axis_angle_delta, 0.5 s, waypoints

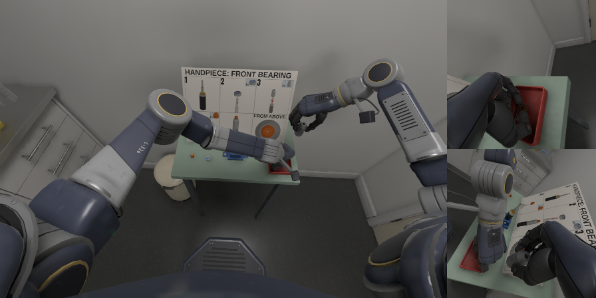R 499 -239 199, 0 0 -100, 17 98 0, 19, tips 15 30 124, 22 64 125, 4 64 124, -12 60 122, -27 61 109. L 455 -209 13, 0 0 -100, -64 77 0, 6, tips 18 -32 107, 18 -60 108, 6 -45 62, -10 -43 56, -22 -42 51. Base. Head 3 58. Camera 103 1 692, 52 3 -85, 5 -100 0

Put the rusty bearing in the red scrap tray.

right position: 0.0 0.0 0.0; rotation: 0.89 0.10 -0.44 0.3; gripper: 0.5; thumb: 0.1 1.4 -0.4; index: -0.1 -0.9 -0.3; middle: 0.0 -0.6 -0.2; ring: 0.0 0.0 0.0; little: 0.0 0.0 0.0
left position: 0.0 0.0 -0.8; rotation: -0.61 -0.79 0.09 0.1; gripper: 0.0; thumb: 0.0 -0.4 -0.2; index: 0.1 0.6 -0.3; middle: 0.0 0.1 0.0; ring: 0.0 0.1 0.0; little: 0.1 0.0 0.0
base: 0.0 0.0 0.0
